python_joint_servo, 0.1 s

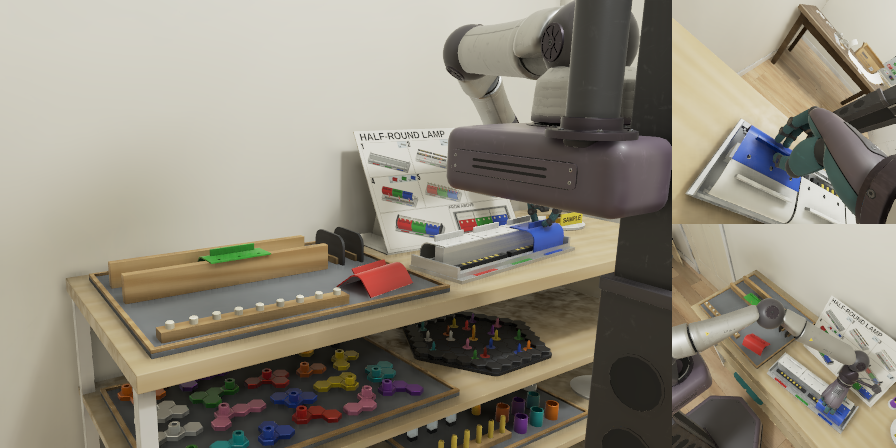R joints 20 89 -53 46 28 84 124, 441 -419 77, -1 0 -100, -99 -11 1, 15, tips 15 32 124, 24 62 126, 6 62 126, -10 40 66, -22 39 59. Torso joints 771. Base. Camera -451 721 369, 82 -53 -22, -55 -84 1
arm.servo_j([0.344, 1.555, -0.930, 0.805, 0.493, 1.465, 2.160])
arm.gripper.move(0.015)
arm.move_thumb(0.015, 0.032, 0.124)
arm.move_index(0.024, 0.062, 0.126)
arm.move_middle(0.006, 0.062, 0.126)
arm.move_ring(-0.010, 0.040, 0.066)
arm.move_little(-0.022, 0.039, 0.059)
torso.move(0.771)
base.move(0.000, 0.000, 0.000)

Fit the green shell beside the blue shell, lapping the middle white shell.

arm.servo_j([0.336, 1.532, -0.935, 0.824, 0.487, 1.472, 2.150])
arm.move_thumb(0.014, 0.032, 0.124)
arm.move_middle(0.006, 0.063, 0.125)
